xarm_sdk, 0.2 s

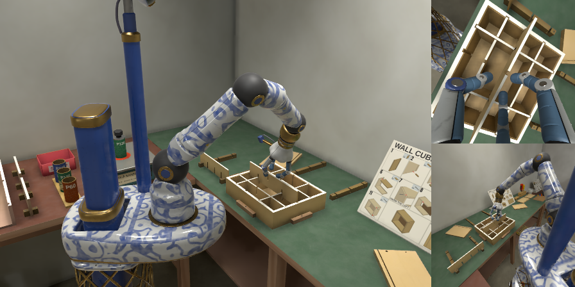R 412 278 134, -23 31 -92, 85 53 -3, 36, tips 0 -29 146, 21 12 146, -21 12 145. Base. Camera 216 -1082 838, -2 92 -40, 100 1 -1
arm.set_servo_cartesian([411.7, 277.5, 134.1, -178.2, -22.6, 121.3])
arm.set_gripper_position(213)
arm.move_thumb(0.0, -29.0, 145.9)
arm.move_index(20.7, 11.5, 145.8)
arm.move_middle(-21.4, 12.3, 145.4)
base.move(0.0, 0.0, 0.0)

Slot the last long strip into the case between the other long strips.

arm.set_servo_cartesian([407.4, 275.9, 146.2, -177.8, -13.0, 121.7])
arm.set_gripper_position(429)
arm.move_thumb(0.0, -47.0, 146.9)
arm.move_index(36.7, 21.5, 146.8)
arm.move_middle(-39.4, 22.3, 145.4)
